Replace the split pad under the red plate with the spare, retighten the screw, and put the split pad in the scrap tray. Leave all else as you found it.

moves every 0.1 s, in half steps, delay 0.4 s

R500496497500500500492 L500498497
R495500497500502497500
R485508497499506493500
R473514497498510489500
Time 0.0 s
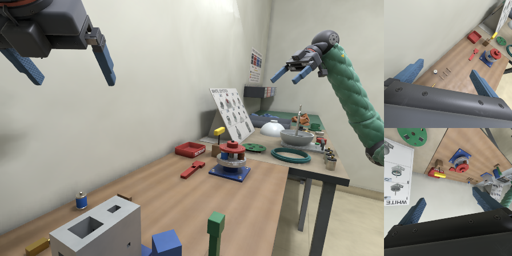C513 R583496440428568484525503403110e696560438 L450502338498567574600497506110e442533191

R463518497498514483500
R453522498499518480500
R445528497497522476500
R441530499496524474500
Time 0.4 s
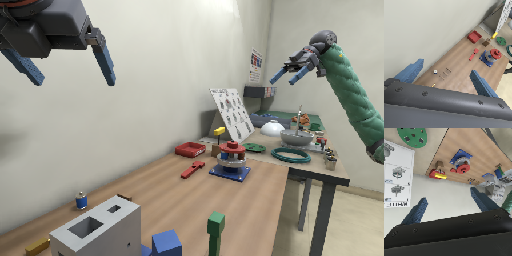C513 R581498440430570485522501402102e697558438 L450502338498568574600497506110e442533191

R441532499496524474500
R443530499497522476500
R443530499497522476500
R443528499496522474500e463314485 L502496496
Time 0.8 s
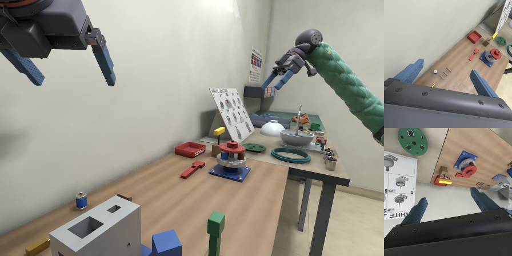C513 R570504441441581492508496400102e701541440 L450502338498568574600497506110e442533191

R442528497496524474500
R438530496496524474500
R439530497496524474500
R436532497498524473500
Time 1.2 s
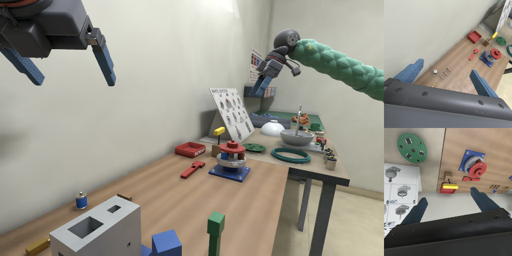C513 R558511441457590498491494401102e702505438 L450502338498568574600497506110e442533191

R438534496498524473500
R441544496496524474500
R446562496496522477500
R456576495497518481500e381470503
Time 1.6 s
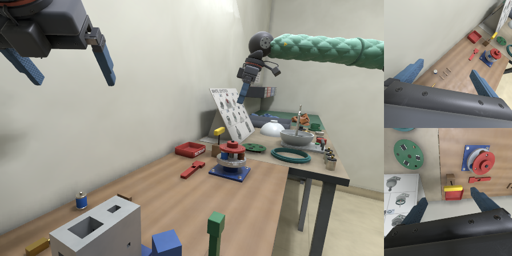C513 R544519441476597501472494404102e687472434 L450502337498568574600497506110e442532191

R470586496499512487500e407496512
R486584496499506493500
R497572497
R502554499
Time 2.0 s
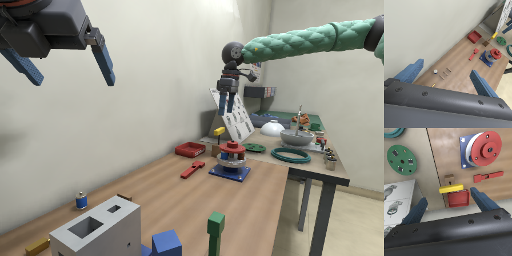C513 R532531441495600500455498411102e662453432 L449502337498568574600497506110e442532191

R502540499
R502524496
R500510497
hold
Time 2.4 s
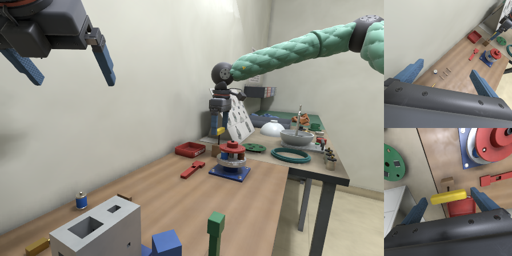C513 R529548441501600500452500413102e650453434 L450502337498568574600497506110e442532191

hold
hold
hold
R502494496
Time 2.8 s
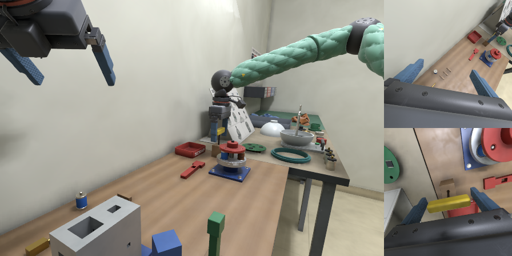C513 R528554441500600500452500412102e648455435 L450502337498568574600497506110e442532191

R503492495
hold
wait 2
R499498498501500502488
R497500500501500502460
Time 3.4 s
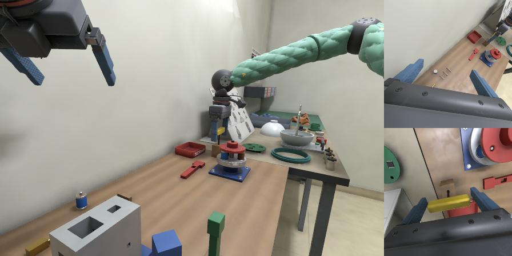C513 R529553441500600500452500412102e649455435 L450502337498568574600497506110e442532191

R499498498502500499460
R500496497502500499460
R500496497500500500490
R502496499500500500490
R502496499500500500490
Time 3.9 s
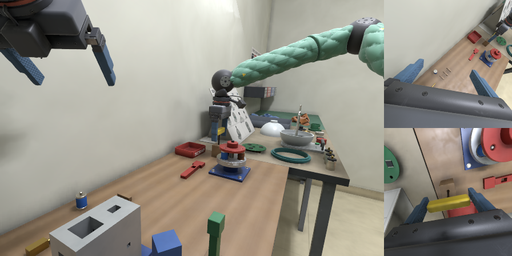C513 R528553441500600500452500412081e648455435 L450502337498568574600497506110e442532191

hold
hold
hold
hold
R500480497
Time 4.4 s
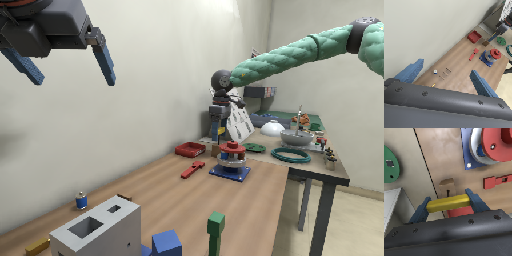C513 R528553441500600500452500412079e648454435 L450502337498568574600497506110e442532191

R500464497
R502444496
R502434496501502502500e502490493
R502422496501510502500
R502422496498520501500
R502420490500528500500
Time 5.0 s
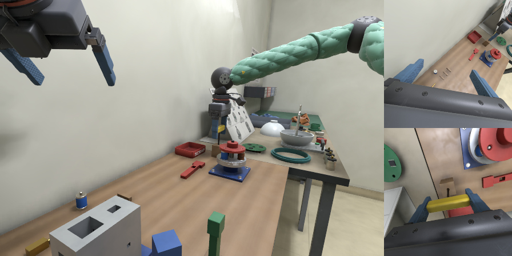C513 R528550441500600500452500412079e649453434 L450502338498568574600497506110e442532191

R503420482500532500500
R507428468500534500500
R509440458499536498500
R511452445499536498500
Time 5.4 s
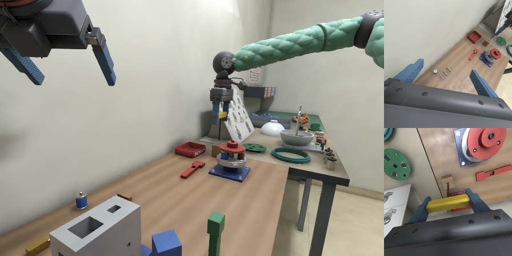C513 R528535440499600500445500416079e652449431 L450502337498568574600497506110e442532191

R512462434500536500500e493470474
R514476422500534500500e499494496
R516486412500534500500e496494495
R516494415500532500500e490480482
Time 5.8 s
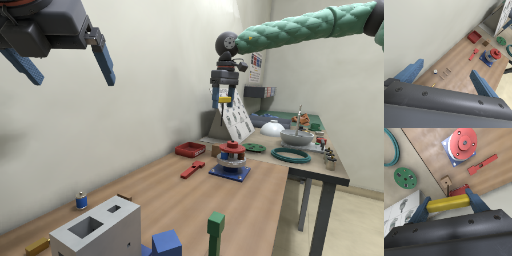C513 R529521435499600500426500433079e654440424 L450502337498568574600497506110e442532191

R516498420499530498500e488486489
R512506434499526498500e485506507
R509516458500522500500e484508512
R506520479500516500500
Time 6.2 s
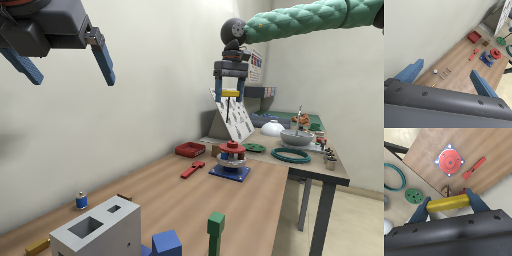C513 R532516419499600501411500454079e657436420 L450502337498568574600497506110e442532191

R504516489498516501500
R503508495498540501500e482506507
R503500497500570500500e482506507
R502498499500586500500e482508510
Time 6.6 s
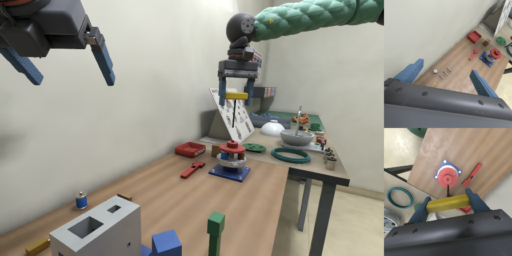C513 R534517406500600501404500473079e658435419 L450502337498568574600497506110e442532191

R502498499500586500500e482496500
R502498499500586500500e483500502
R502496496500586500500e481486490
R502496499500588500500e478468471
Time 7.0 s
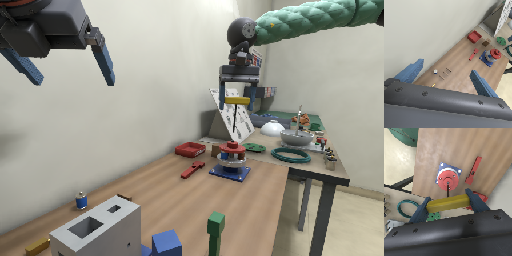C513 R534520404500600500400500503079e657435419 L450502337498568574600497506110e442532191

R500494497500582500500
R502496496500552500500
hold
hold
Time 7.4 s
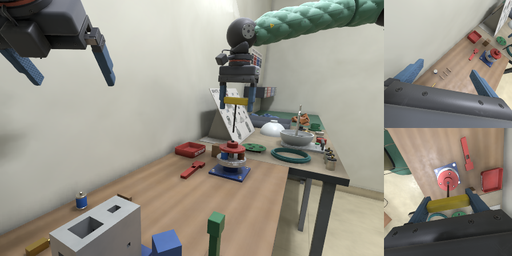C513 R534521404500600500422500563079e657434418 L450502337498568574600497506110e442532191

R501498502500500500500
R503500500500502500500
R504512499500516500500e481500503
R506524500500528500500
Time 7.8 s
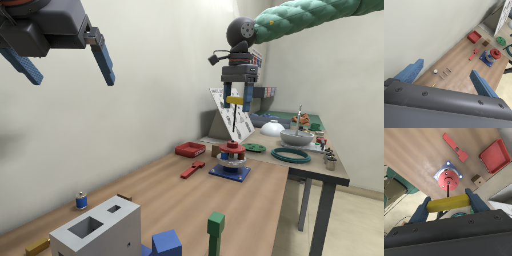C513 R534520404500600500452500588079e656428412 L449502337498567574600497506110e442532191

R504526502500520500500
R503522500
R502516499
R502512499
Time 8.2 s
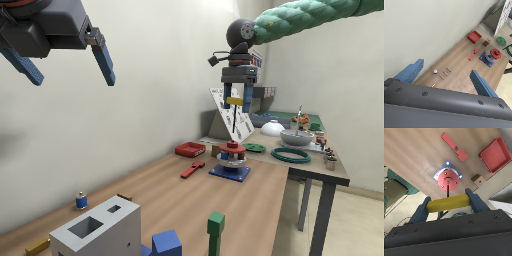C513 R534521404500600500457500590079e655428412 L450502337498568574600497506110e442532191

R502506499
R502508499500494500500
R501508502500456500500e490534538
R501508502498412501500e500560561
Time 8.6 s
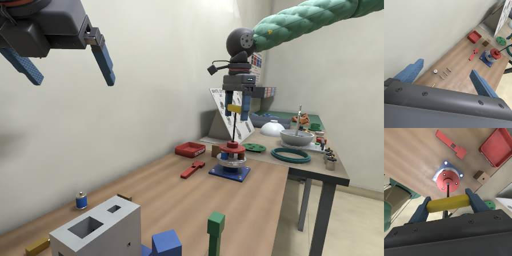C513 R535527405500600500465500594079e654427411 L450502337498568574600497506110e442532191

R503508503498390501500e501572568
R501508502498384501500e498570562
R501508502498386501500e495566555
R503508500498388501500e492562549
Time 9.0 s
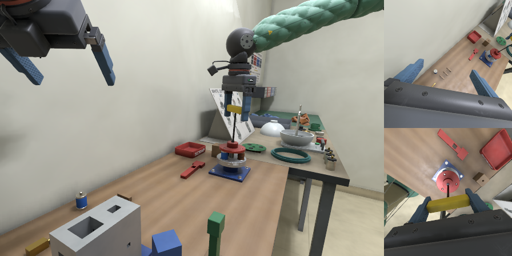C513 R535527405501600501453500588079e654429414 L450502337498567574600497506110e442532191

R502508499500386500500e490558546
R502508499500386500500e486554539
R502508499499388498500e485550534
R503508500499386498500e485548532
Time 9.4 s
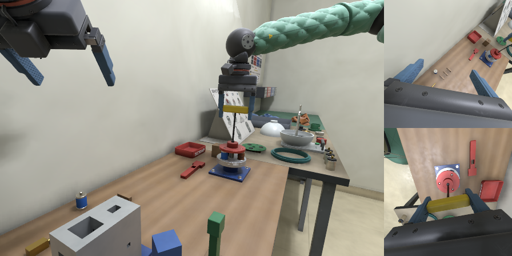C513 R534527405500600500404500526079e656442425 L450502337498568574600497506110e442532191

R503508500500386500500e485542529
R503508500500386500500e483540526
R503508500502388499500e483536523
R502508499500386497500e481534521
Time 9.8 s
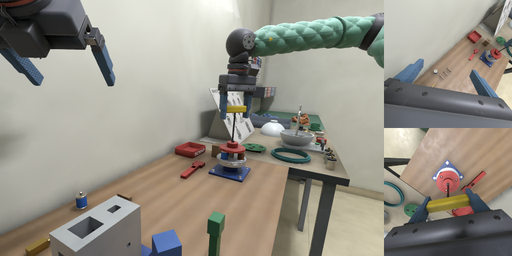C513 R534527405500600501416500446079e657453433 L450502337498568574600497506110e442532191

R502508499500386497500e480532520
R503508497502386499500e483530517
R504508499500384500500e486530517
R504508499500386500500e485528516
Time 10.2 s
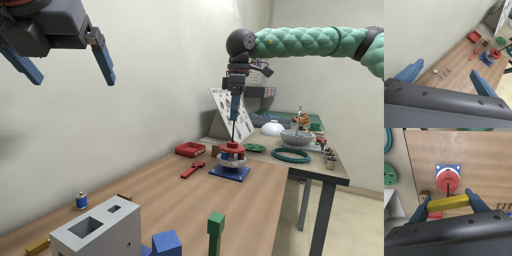C513 R534527405499600500483500401079e656462438 L450502337498567574600497506110e442532191

R504508499500386497500e482528516
R504508499502386499500e482526513
R502504499502386499500e484524512
R504504499500388500500
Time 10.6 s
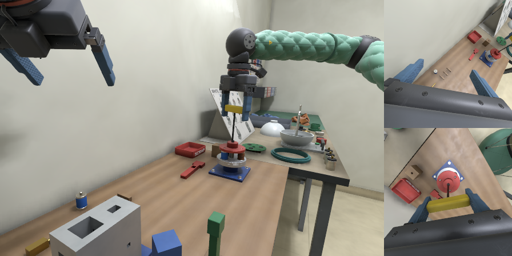C513 R534527405499600500563501422079e655468441 L450502337498567574600497506110e442532191

R504504499500386500500e486524512
R504504499500386500500
R504504499502388499500e484522512
R504504499502394499500
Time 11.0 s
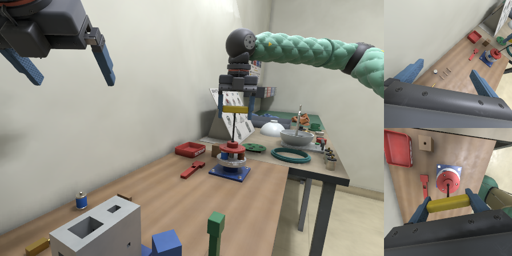C513 R534527404500600500600500494079e654473444 L450502337498568574600497506110e442532191

R503504500502434499500
R503504500502474499500
hold
hold
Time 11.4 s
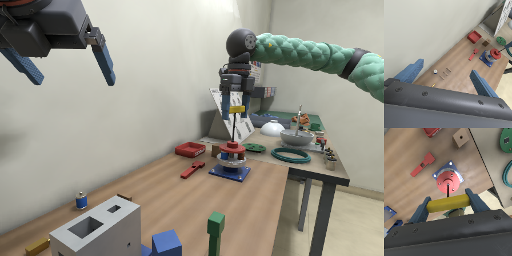C513 R534527404500600500571501570079e654478446 L450502337498568574600497506110e442532191

R503494500502506499500
R503486500502520499500
R503484500500556500500e489490496
R500490497500590500500e490486495
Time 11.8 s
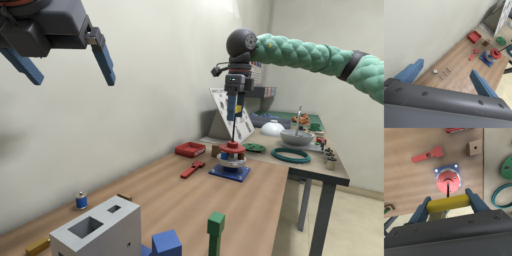C513 R534527404500600500548500588079e654479446 L450502337498568574600497506110e442532191

R500494497500606500500e492482494
R500496497500606500500
R500496497500608500500e493478492
R500496497500606500500
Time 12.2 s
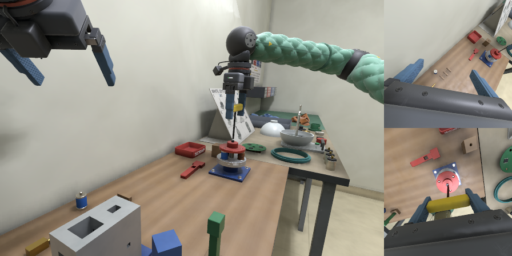C513 R534526405500600500564500577079e654477446 L450502338498568574600497506110e442532191

R502498499500608500500e492478491
R502498499501606502500
R502496499501608502500e494476490
R502496499500608500500
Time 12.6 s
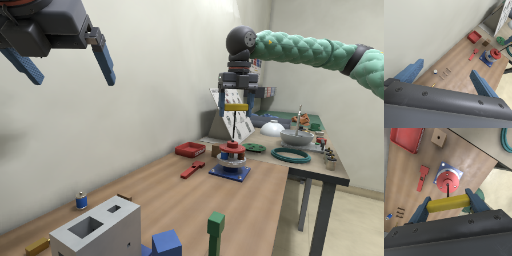C513 R534525405500600500600500508079e655473444 L450502337498568574600497506110e442532191

R502498499500608500500e490474488
R502496499500606500500
R502496499500606500500e490470485
R502496499500608500500
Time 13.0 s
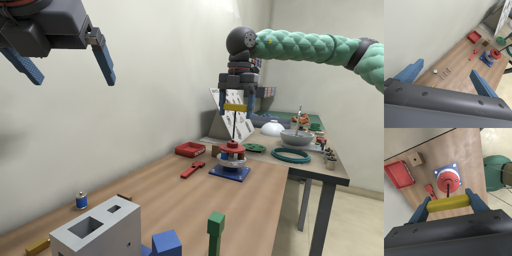C513 R534525405500600500575500434079e656468442 L450502337498568574600497506110e442532191

R503498497500608500500e488468484
R502496496502606499500
R502496499502606499500e487462479
R502496499501610502500
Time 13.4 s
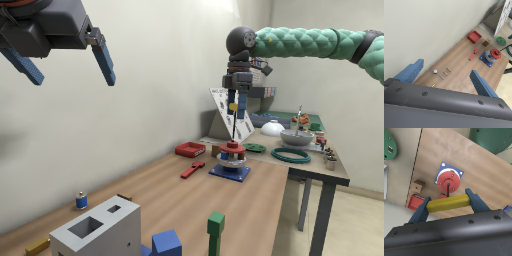C513 R534525405500600500505500400079e657462438 L450502337498568574600497506110e442532191

R503498497501608502500e489460475
R503496497500608500500
R502496496500606500500e481452469
R500496497500606500500
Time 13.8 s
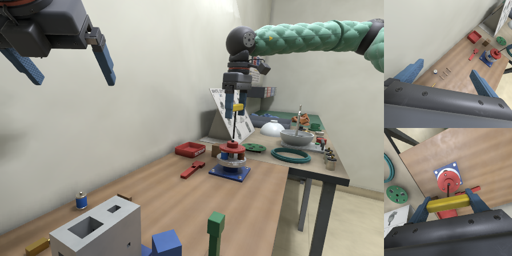C513 R535526405500600500431500427079e657455434 L450502337498568574600497506110e442532191

R500496497500608500500e479448460
R503496497500610500500
R503498497500608500500e474442451
R502496496500600500500
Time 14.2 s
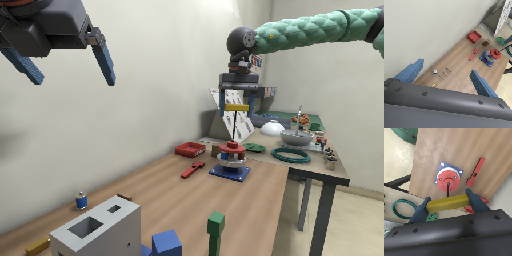C513 R535526405500600500400500499079e657445427 L450502337498568574600497506110e442532191

R500496497500562500500
R502496499500524500500e481490493
hold
hold
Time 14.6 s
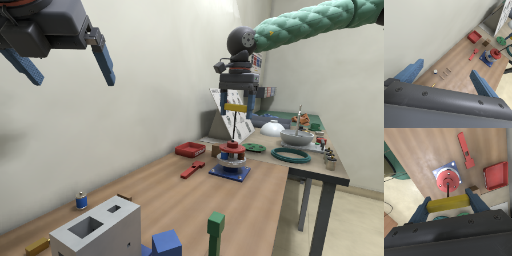C513 R535526405500600500430500572079e656433417 L450502337498568574600497506110e442532191

hold
hold
R502496496
R502500496
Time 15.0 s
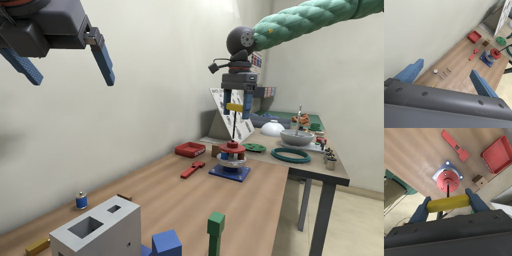C513 R535526405500600500453500588079e655429413 L449502337498567574600497506110e442532191

R500506497
R502512499500492500500
R502508499500454500500
R503504500500412500500e493556553
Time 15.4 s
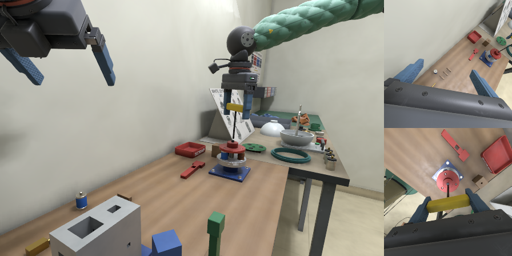C513 R535526405500600500453500588079e655429413 L450502337498568574600497506110e442532191

R503504500500392500500
R503502500499386498500e494570561
R503498500500386500500
R503498500500388500500
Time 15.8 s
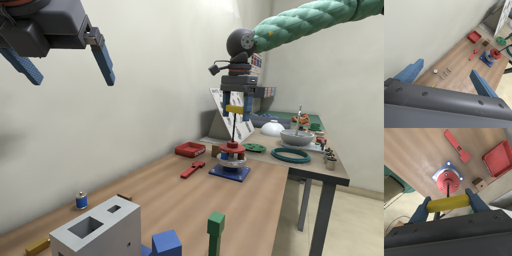C513 R534527404500600501441499581079e655431415 L449502337498567574600497506110e442532191

R502498499500390500500e487550540
R502498499500388500500
R502498499500388500500
R502498499500388500500e484542527
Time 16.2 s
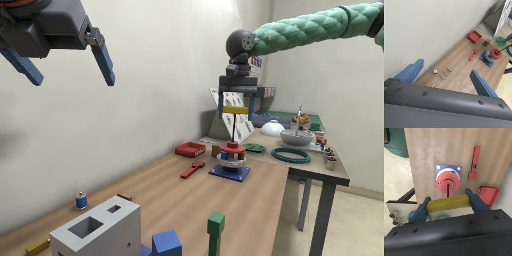C513 R534528405500600500401500511079e657444427 L449502337498568574600497506110e442532191

R502498499500388500500
R502498499502388499500e481538524
R502498499502388499500
R502498499502388499500
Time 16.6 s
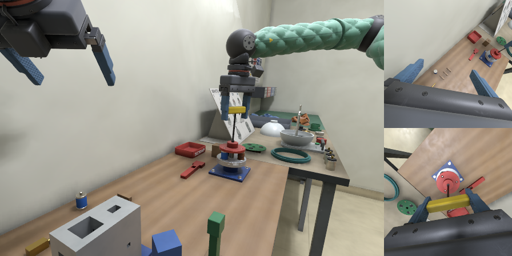C513 R534528405499600500425500434079e657454434 L450502337498568574600497506110e442532191

R503498497500388500500e480530517
R503498497502386499500
R503498497502390499500e479526516
R503498497502388499500
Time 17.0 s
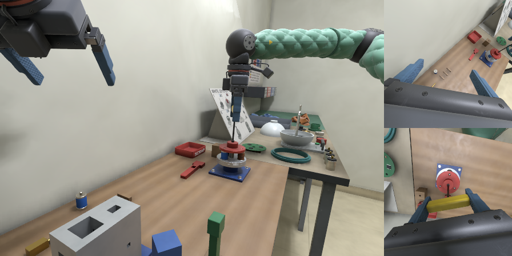C513 R534527405500600500498500400079e656463439 L450502337498568574600497506110e442532191

R503498497500388497500e482524513
R503498497500390497500
R503498497502386499500e481522511
R503498497502388499500
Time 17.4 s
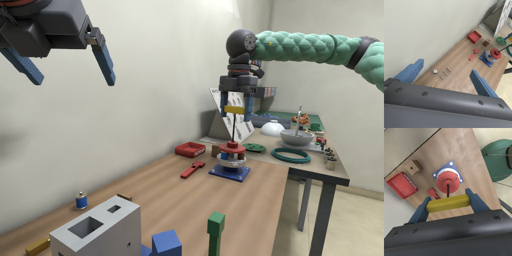C513 R534527405499600500573501432079e656469442 L450502337498568574600497506110e442532191

R503498497502388499500e479520510
R503498497500388497500
R504498499500388497500e484518509
R504498499502396499500
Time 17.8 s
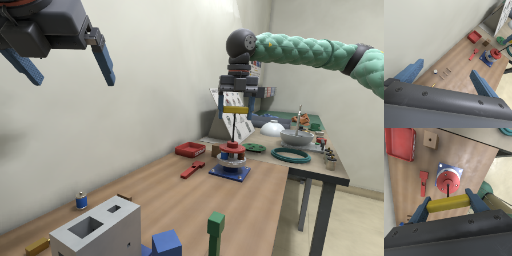C513 R534527404499600500600501508079e655474444 L450502337498568574600497506110e442532191

R503498497502432499500
hold
R502498499
hold
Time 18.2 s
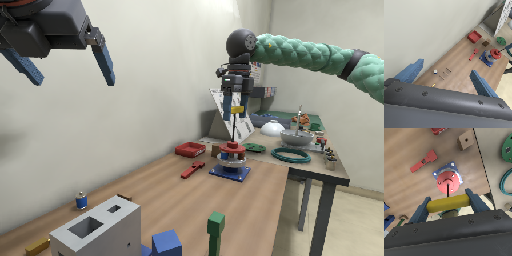C513 R534527404500600500561500579079e654478446 L450502337498568574600497506110e442532191

hold
R503488497502508499500
R503480497502522499500e486494499
R502480499502556499500e487488498
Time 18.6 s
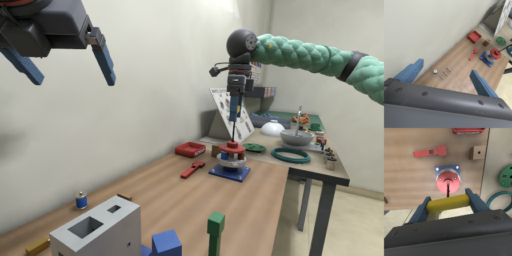C513 R534527404500600500535500594079e654479446 L450502337498568574600497506110e442532191

R499490498500590500500e490484495
R500496497500604500500e495480494
R500498497500606500500
R500496497500608500500e493478492
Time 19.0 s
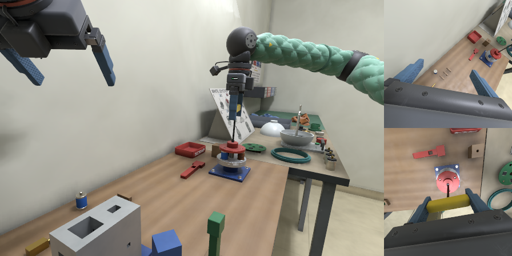C513 R535526404500600500542500591079e654479446 L450502337498568574600497506110e442532191

R502496499501608502500
R502496499501608502500e495478491
R502496499500608500500
R500496497500608500500e492476491
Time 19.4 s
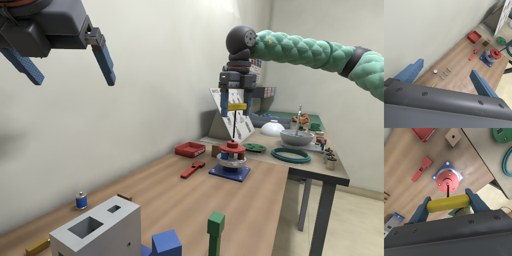C513 R534525405501600500591499541079e654475445 L450502337498568574600497506110e442532191

R500496497500606500500
R502496499500608500500e492474488
R502496499501608502500
R502498499501608502500e491472487
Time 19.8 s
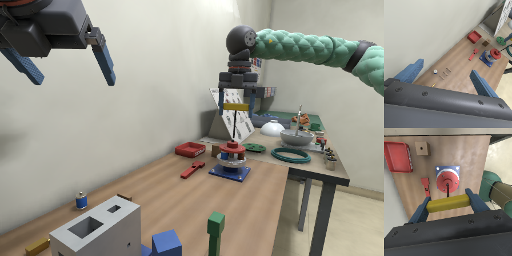C513 R534525405500600500592500462079e655470442 L450502337498568574600497506110e442532191

R502496499500608500500
R502496499500606500500e490470485
R503496497500608500500
R502498496500608500500e487464479
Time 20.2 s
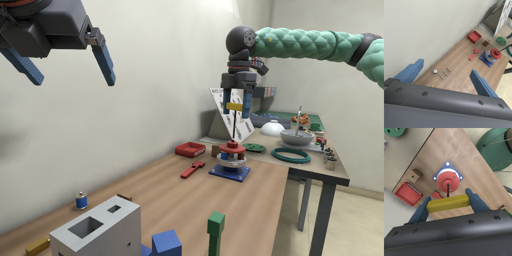C513 R534525405500600500538500407079e656464439 L450502337498568574600497506110e442532191

R503496497502608499500
R503496497502610499500e486458475
R500496497500606500500
R500498497500606500500
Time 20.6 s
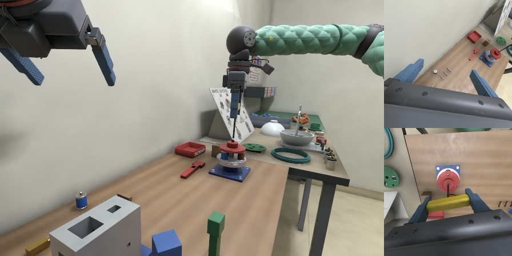C513 R534525405500600500459499409079e657458436 L450502337498568574600497506110e442532191

R503496497500608500500e484450466
R503496497500608500500
R500496497500610500500e479446457
R500496497502606499500
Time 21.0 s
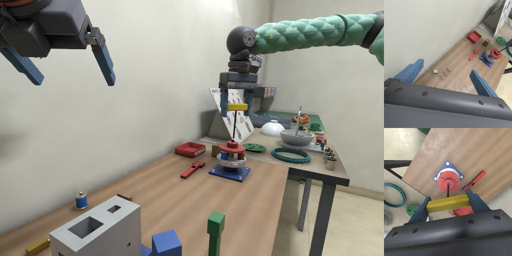C513 R535525405500600500406500466079e657449430 L450502337498568574600497506110e442532191

R500496497502602499500e474444451
R502494496501562502500
R503496497500524500500
hold
